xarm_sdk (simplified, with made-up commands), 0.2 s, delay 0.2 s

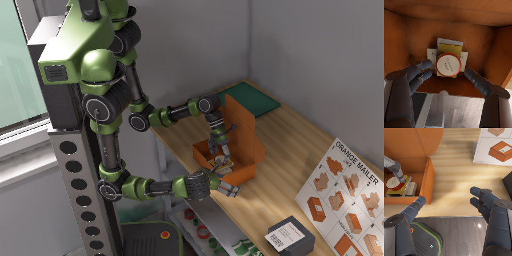R 455 -189 119, 66 40 -64, 53 -85 2, 85, tips 0 -52 146, 12 50 147, -12 50 147. L 440 17 81, 0 3 -100, 47 -88 -3, 62, tips 0 41 145, 12 -39 146, -12 -39 146. Base. Camera 355 -1387 1296, -1 80 -60, 100 -3 -6
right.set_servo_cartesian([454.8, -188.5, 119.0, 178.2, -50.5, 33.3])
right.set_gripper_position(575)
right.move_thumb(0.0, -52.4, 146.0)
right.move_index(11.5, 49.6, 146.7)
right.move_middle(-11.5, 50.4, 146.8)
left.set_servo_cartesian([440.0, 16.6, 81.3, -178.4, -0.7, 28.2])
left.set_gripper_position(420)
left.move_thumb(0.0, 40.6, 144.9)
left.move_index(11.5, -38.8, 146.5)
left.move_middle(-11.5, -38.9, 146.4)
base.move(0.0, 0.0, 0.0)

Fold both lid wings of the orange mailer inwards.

right.set_servo_cartesian([454.3, -188.5, 119.2, 178.1, -50.5, 33.3])
right.set_gripper_position(361)
right.move_thumb(0.0, -35.6, 146.1)
right.move_index(11.5, 30.9, 146.8)
right.move_middle(-11.5, 31.9, 146.8)
left.set_servo_cartesian([408.0, 14.2, 111.4, -178.4, -10.0, 28.2])
left.set_gripper_position(445)
left.move_thumb(0.0, 42.4, 144.8)
left.move_index(11.5, -40.8, 146.5)
left.move_middle(-11.5, -41.0, 146.3)
base.move(0.1, -0.1, 0.0)
